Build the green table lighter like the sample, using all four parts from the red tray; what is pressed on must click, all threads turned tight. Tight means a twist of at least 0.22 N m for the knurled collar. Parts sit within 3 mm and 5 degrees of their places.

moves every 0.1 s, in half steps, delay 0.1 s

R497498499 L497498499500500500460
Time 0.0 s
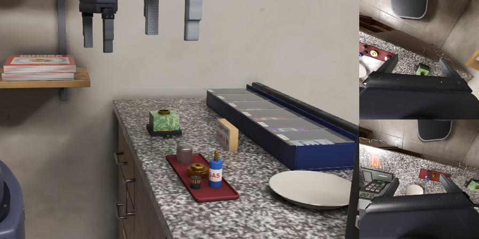C515 R499516428500600500448500586110e444462372 L456531518500600500448500586110e379462508

R497498497 L508502488500500500460
R493498492 L524508474500500500460
R489500487 L547516455
R485500482 L564520438500500500460
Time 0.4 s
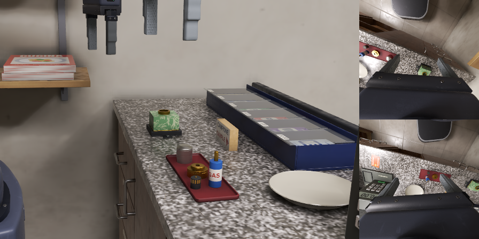C515 R498516427500600500448500586110e443462371 L461533514500600500448500586086e384462508

R483500477 L574524428500500500460
R479498472 L577526425499500498464
R476498470 L578526424
R478498470 L575524427
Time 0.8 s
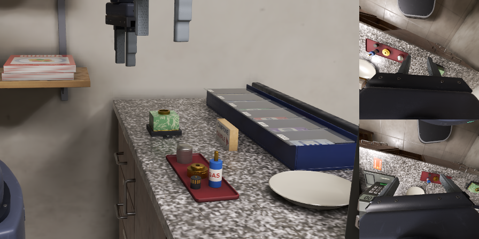C515 R494516422500600500448500586110e437462368 L478538498500600500448500586036e401465504

R479498472 L577526425
R480498473 L577526425
R481500477 L577526427
R482498481 L577526427
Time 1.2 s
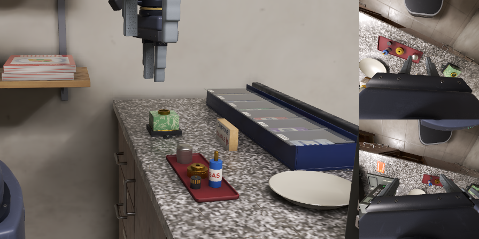C515 R490516416500600500448500586110e430463365 L495544482499600500448500586036e419471496

R486498486 L575526427
R489498487 L575528427
R490498491 L575536427
R492498495 L571546431
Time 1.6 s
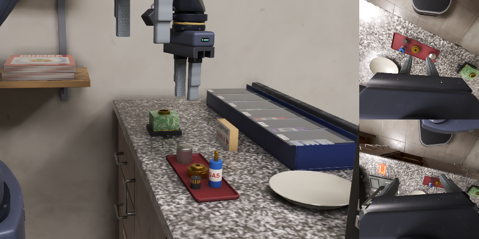C515 R488516413500600500448500586110e427463364 L511551466499600500448500586036e436484485

R495498498 L556552445
R496498500 L543560461
L526554478
L509540490
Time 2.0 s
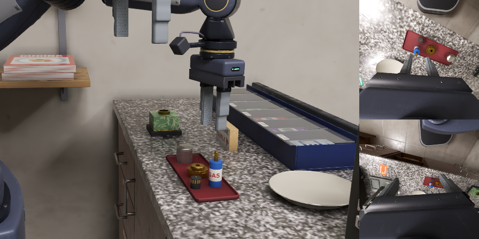C515 R488516413500600500448500586110e427463364 L521563457499600500448500586036e446497477

L501522497
hold
hold
hold
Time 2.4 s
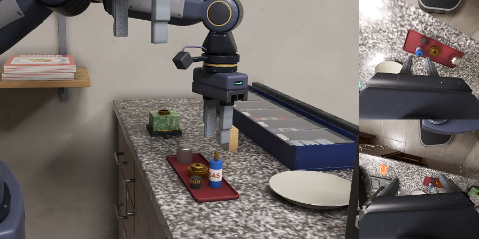C515 R488516413500600500448500586110e427463364 L522566456500600500448500586036e446497477

hold
L496500501
hold
R494498500
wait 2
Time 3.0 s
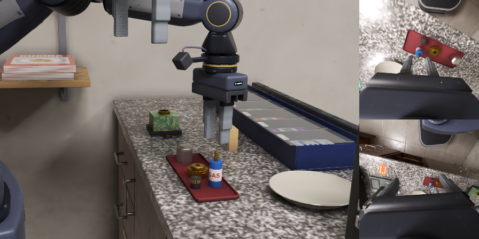C515 R488516413500600500448500586110e426463364 L522566457500600500448500586036e446497477

R496498501
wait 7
L496496501
hold
hold
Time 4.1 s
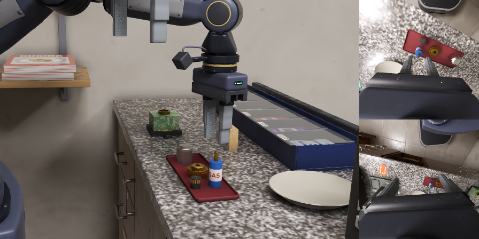C515 R487516413500600500448500586110e426463364 L521566457500600500448500586036e446497477

L496500500500500500490
L496512501
L498526501
L499534503
L499532503
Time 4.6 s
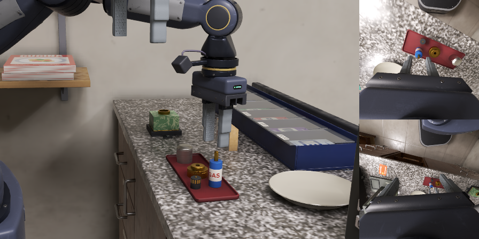C515 R487516413500600500448500586110e426463364 L521570457500600500448500586032e447498477

L498526501
L498518501
L498508501
hold
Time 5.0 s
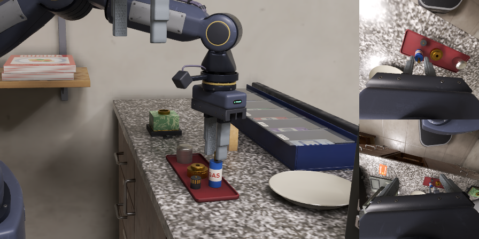C515 R487516413500600500448500586110e426463364 L522575457500600500448500586026e448500477

hold
L496498501500500500474
hold
hold
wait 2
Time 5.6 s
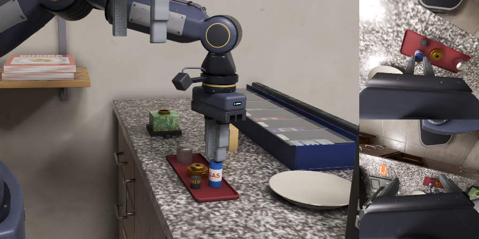C515 R487516413500600500448500586110e426463364 L521575457500600500448500586008e448500477

hold
hold
hold
L496476501
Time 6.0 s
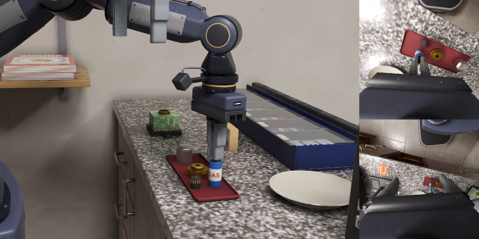C515 R487516413500600500448500586110e426463364 L521575457500600500448500586007e448500477

L495450508
L488430532
L481424558
L475436582
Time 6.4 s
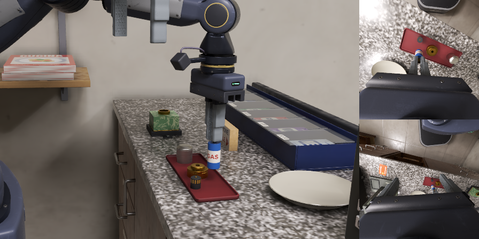C515 R487516413500600500448500586110e426463364 L520563463500600500448500586007e444493481

L469458595
L467478606
L467488606
L466492609
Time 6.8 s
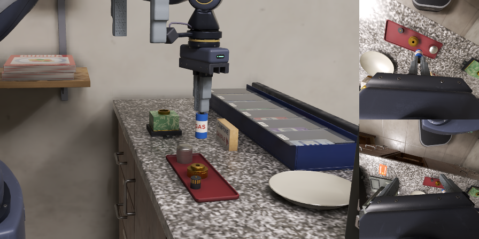C515 R487516413500600500448500586110e426463364 L514557484500600500448500586007e437486493

L467492606
L466494609
L466494609
L467494606
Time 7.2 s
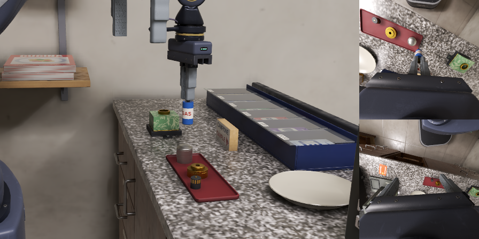C515 R487516413500600500448500586110e426463364 L507556507500600499448500586007e430482504

L467494606
L467494606502500499500
L467494606
L466494609
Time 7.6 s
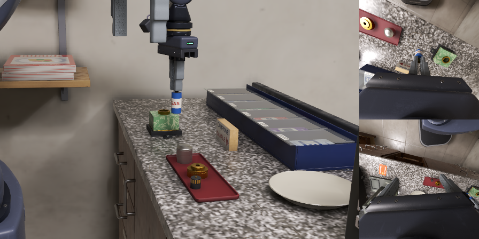C515 R487516413500600500448500586110e426463364 L501555530500600500448500586007e425482514

L467496606
L472500596
L475504577
L482508554
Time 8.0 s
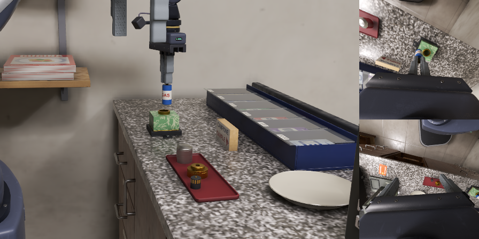C515 R487516413500600500448500586110e426463364 L495555550500600500448500586007e422485522

L488508532
L495506515
L497500503
hold
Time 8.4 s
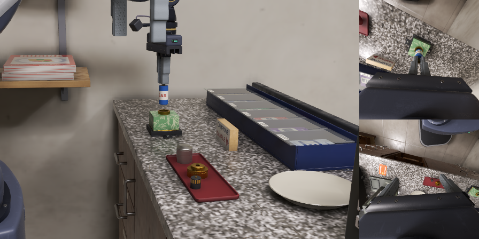C515 R487516413500600500448500586110e426463364 L494556554500600500448500586007e422486523

hold
hold
hold
hold
L499498498
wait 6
L500506500
L502512499
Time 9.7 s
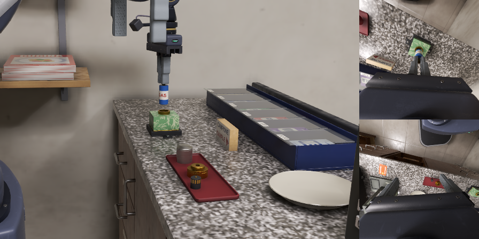C515 R487516413500600500448500586110e426463364 L494556554500600500448500586007e422486523

L502518499
L498518501
L498518501
L497520499
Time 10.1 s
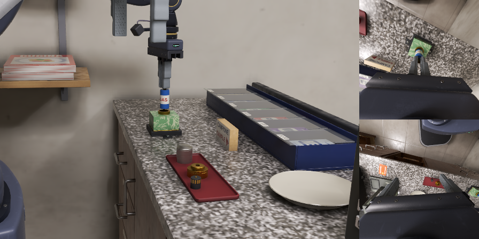C515 R487516413500600500448500586110e426463364 L494560554500600500448500586007e423487524

L497526499
L497532499
L497532499
L499532498
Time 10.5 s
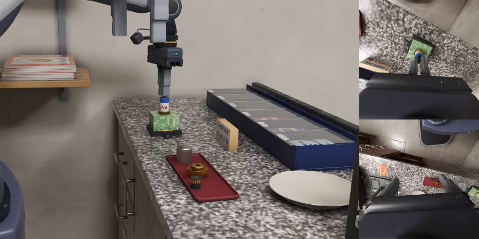C515 R487516413500600500448500586110e426463364 L494566554500600500448500586007e424489525

L497528499
L497520499
L497512499
L500508500
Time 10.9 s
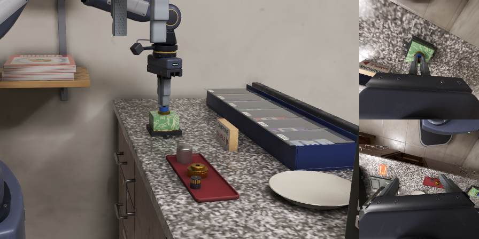C515 R487516413500600500448500586110e426463364 L494572554500600500448500586007e425490525

hold
hold
L498500501500500500519
hold
hold
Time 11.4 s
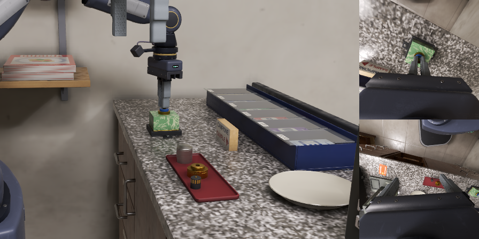C515 R487516413500600500448500586110e426463364 L495572554500600500448500586007e425490525

hold
hold
L497498499
L499494496500498500535
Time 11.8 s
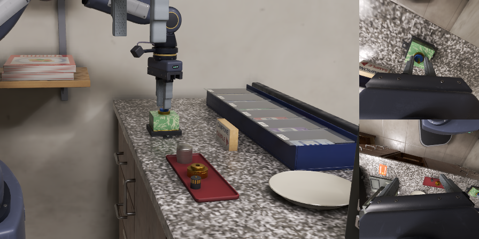C515 R487516413500600500448500586110e426463364 L494573554500600500448500586026e425490525

L499478492500492500500
L502460482500486500500
L510456453500478500500
L516462424500470500500
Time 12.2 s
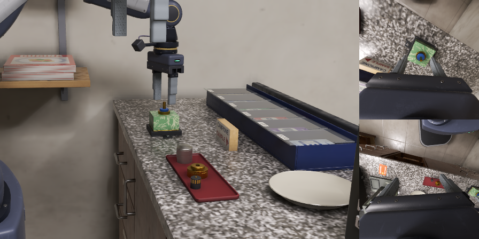C515 R487516413500600500448500586110e426463364 L496566550500600500440500580061e425487522

L520478403500466500500
L521492396500464500500
L523502395500464500500e514488458
L524506397500466500500e516494458
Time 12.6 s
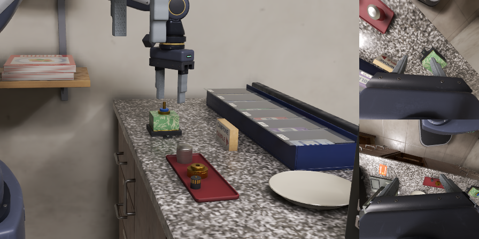C515 R487516413500600500448500586110e426463364 L500564529500600500421500562061e427483512

L521510396500466500500
L522510398500466500500
L523508395499464498500
L522508398499464498500
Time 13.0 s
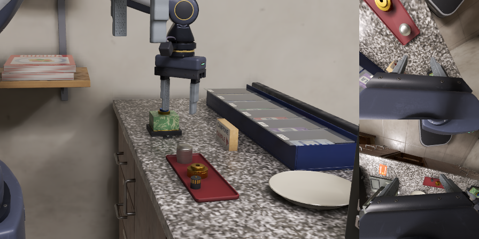C515 R487516413500600500448500586110e426463364 L506566507500600501408500540061e431482501

L521508396500464500500
L521510401500466500500
L521514401499466498500
L520516405499466498500
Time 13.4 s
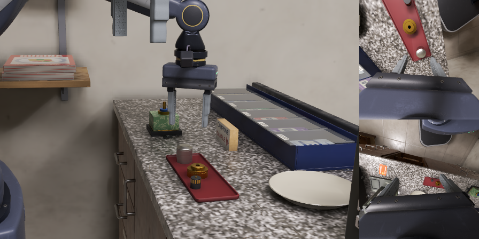C515 R487516413500600500448500586110e426463364 L510569485500600501401500515061e436485489

L517522415500466500500
L514526433500468500500
L507528457499474498500
L503522484499482498500
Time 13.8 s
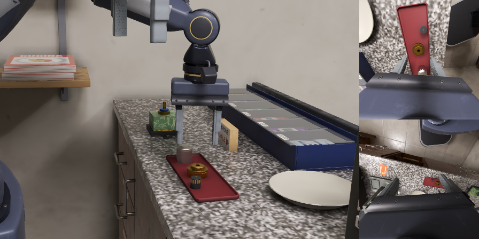C515 R487516413500600500448500586110e426463364 L514574470500600501400500492061e440489479

L498514494
hold
hold
hold
hold
